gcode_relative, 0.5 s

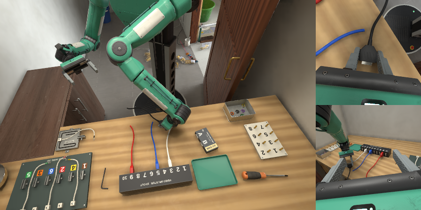R 539 -57 300, 31 94 -11, 95 -31 5, 110. L 462 310 24, -5 -51 -86, -100 10 0, 39. Camera 850 552 830, -49 -33 -81, -48 87 -6

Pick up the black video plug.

T2 G91 G1 X0.5 Y0.4 Z-4.7 A0.2 B-0.2 C-0.2 S29.3
